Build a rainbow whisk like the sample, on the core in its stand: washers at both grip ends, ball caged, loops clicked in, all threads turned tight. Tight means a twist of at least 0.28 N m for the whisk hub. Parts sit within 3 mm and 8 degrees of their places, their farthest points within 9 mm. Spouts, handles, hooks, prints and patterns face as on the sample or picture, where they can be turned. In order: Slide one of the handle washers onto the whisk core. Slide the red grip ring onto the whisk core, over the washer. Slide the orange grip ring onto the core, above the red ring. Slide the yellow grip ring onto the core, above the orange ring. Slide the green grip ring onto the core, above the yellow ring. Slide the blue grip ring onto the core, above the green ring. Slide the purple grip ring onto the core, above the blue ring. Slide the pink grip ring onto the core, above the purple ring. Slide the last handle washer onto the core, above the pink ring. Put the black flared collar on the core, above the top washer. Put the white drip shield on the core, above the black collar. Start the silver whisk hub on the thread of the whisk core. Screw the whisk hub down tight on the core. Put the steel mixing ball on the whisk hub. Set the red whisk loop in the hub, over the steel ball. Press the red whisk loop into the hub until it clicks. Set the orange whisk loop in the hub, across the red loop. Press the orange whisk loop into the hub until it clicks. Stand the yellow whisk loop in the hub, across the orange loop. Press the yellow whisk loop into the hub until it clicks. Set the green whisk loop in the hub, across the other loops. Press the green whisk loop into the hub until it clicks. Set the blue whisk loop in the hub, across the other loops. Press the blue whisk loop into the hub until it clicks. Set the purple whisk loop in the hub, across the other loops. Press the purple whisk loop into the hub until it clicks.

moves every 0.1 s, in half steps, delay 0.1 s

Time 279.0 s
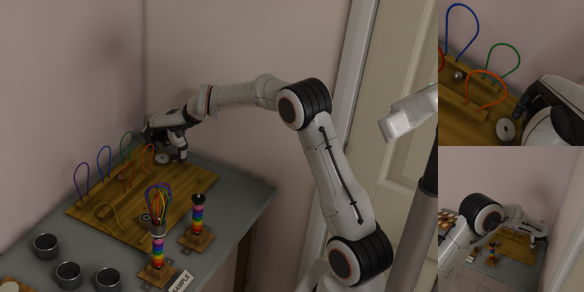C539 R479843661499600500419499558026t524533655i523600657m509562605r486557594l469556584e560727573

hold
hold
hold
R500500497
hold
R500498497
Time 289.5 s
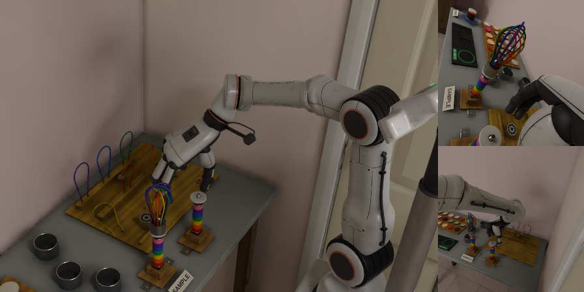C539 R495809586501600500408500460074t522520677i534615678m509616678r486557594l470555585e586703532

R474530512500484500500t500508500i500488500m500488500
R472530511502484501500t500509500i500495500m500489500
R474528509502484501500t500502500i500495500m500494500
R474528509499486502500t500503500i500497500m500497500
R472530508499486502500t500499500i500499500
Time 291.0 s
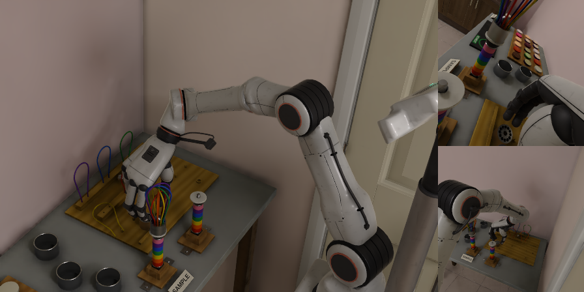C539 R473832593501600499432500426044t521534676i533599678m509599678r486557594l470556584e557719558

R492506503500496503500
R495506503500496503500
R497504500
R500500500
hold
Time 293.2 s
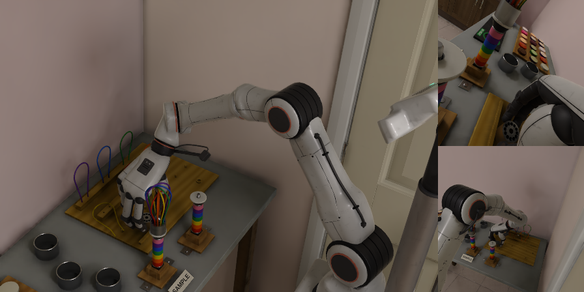C539 R471841592500600500435500424033t522538677i533593678m509592678r486557594l470556584e553723562

R502484501t501511497i500497499m500496498r500500496l500500497
R503468500t501517496i499495498m500492497l501500496
R510440501500506500500t501512497i499495498m500494498r500500496
R520418501500514500500t500512498m500493498r500500496l501501496
R533406504500522500500t501513497i499494499m500492498r500500496
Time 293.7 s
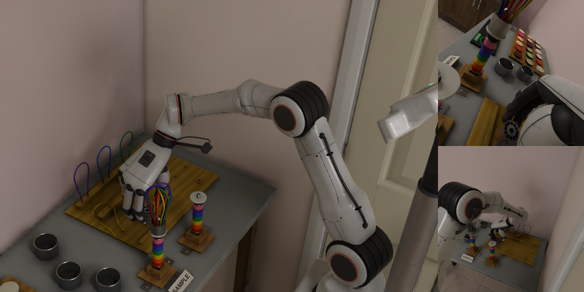C539 R472832593500600500433500426031t522541676i533592677m509593677r486557590l470556581e555720559

R544404506500530500500t501516496i499493498m500491497r500500496l500501497
R553410503498534499500i499492498r499501496l500501497
R558416500498534499500r499501496l500501497
R563426494501534498500r500501496l500501497
R570432486501536498500
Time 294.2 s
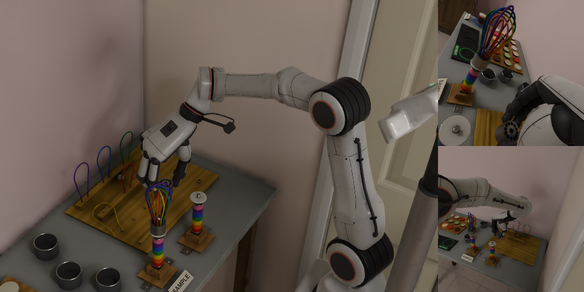C539 R485808594499600500414499449030t522541676i534592677m509592678r486558583l470558575e573708546

R573448476498534499500r500502498l500501498
R573460473498530499500
R556478474500520497500
R537488481500514497500m499491497r499502498
R518496492
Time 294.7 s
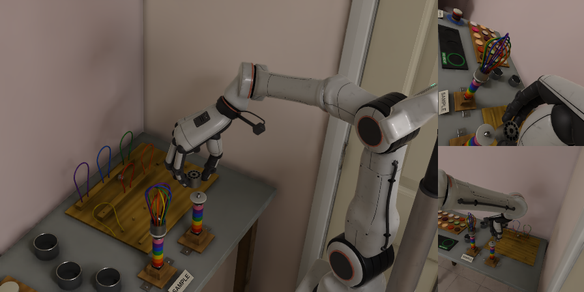C539 R502798588499600500404499474030t522541676i534592677m509592678r486559581l469559573e592702526

hold
hold
hold
R503502490501500498500
R506504481503500500500
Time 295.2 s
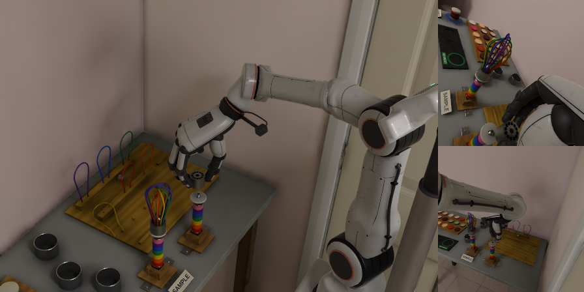C539 R503798587500600500403500475030t522541676i534592677m509592678r486561579l469559573e594702523

R508506475506500502500
R508508475506500502500
R504508483
R502508494
R501506498
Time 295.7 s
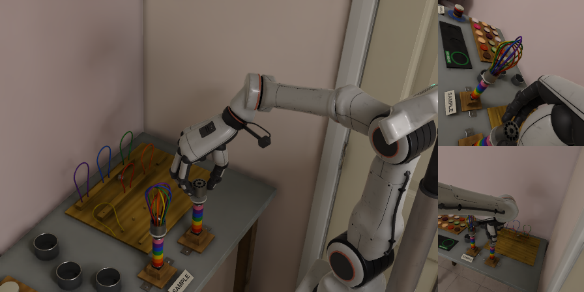C539 R504800582499600503403500475030t522541676i534592677m509592678r486561579l469559573e598702518

hold
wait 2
R502500501
R502504501
R500508500
R500508500
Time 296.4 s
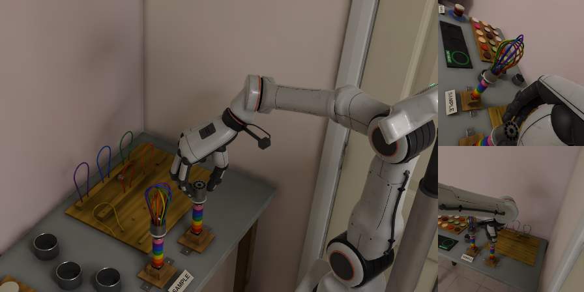C539 R505801582499600503403500475030t522541676i534592677m509592678r486561579l469559573e597702519

R501508498
R503510500
R500498500
R501498498
hold
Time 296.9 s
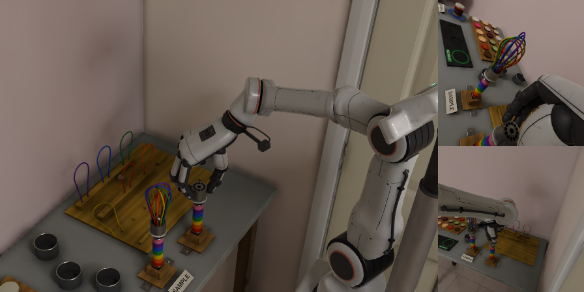C539 R504802582499600503403500475030t522541676i534592677m508592678r486561579l469559573e597702519

hold
hold
hold
R502500501500524500500
R502500501500550500500
R501498498499560502500
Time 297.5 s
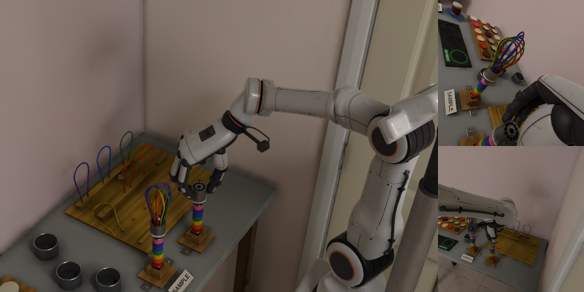C539 R504802582500600503402500482030t522541676i534592677m509592678r486561579l469559573e598702517

R501498498499554502500
R500500500500548500500
R500500500500542500500
R501498498502540501500
R501498498502538501500
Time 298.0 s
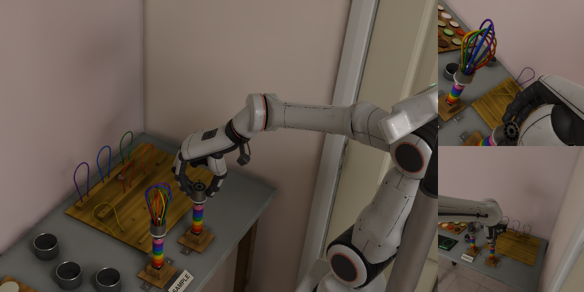C539 R504803582501600501404500529030t522541676i534592677m509592678r486561579l469559573e607703510

R500498500500538500500
R500498500500538500500
R500498500500538500500
R500498500500538500500
R500498500501538498500
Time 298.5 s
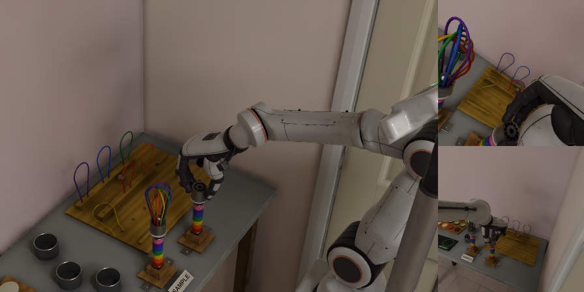C539 R505803582500600500421500561030t522541676i534592677m509592678r486561579l469559573e613705508

R500498500501538498500
R500498500500544500500
R500498500500550500500
R499498502500552500500
R499498502500558500500
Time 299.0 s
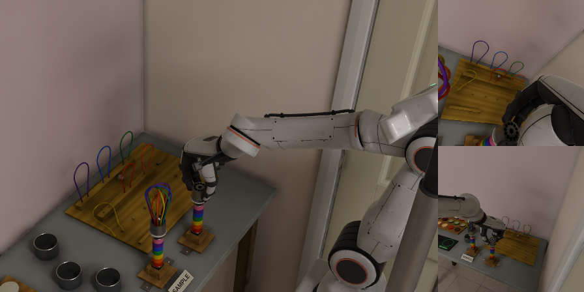C539 R505803582500600499450500587030t522541676i534592677m509592678r486561579l469559573e613704513

R499498502500576500500
R499498502500592500500
R497498500500600497500
R497498500500604497500
R497500500498602499500
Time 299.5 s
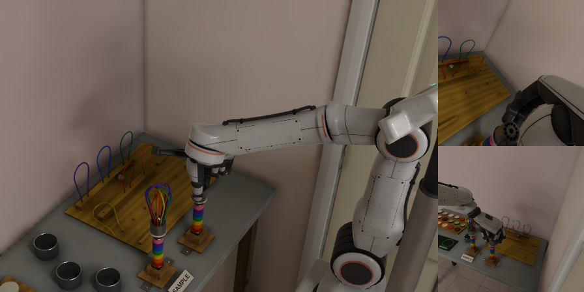C539 R505803582498600500522500597030t522541676i534592677m509592678r486561579l469559573e596702521

R500500500498602499500
R502500501497604497500
R502500501496602499500
R502500501497602500500
R502500501497604500500
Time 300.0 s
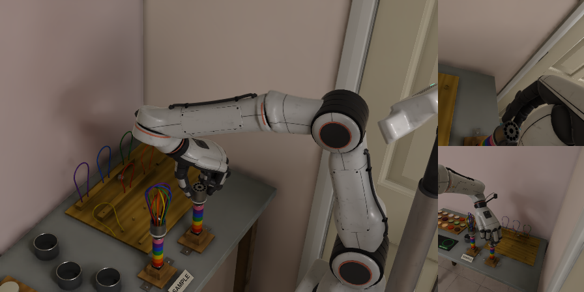C539 R504803582499600501592500538030t521541676i534592677m509592678r486561579l469559573e569706531

R502500501497602500500
R502500501497604500500
R503500500499604502500
R503500500499594502500t501512497i499495499m500494498
R503498500497562503500t500503500i500499500m500498500
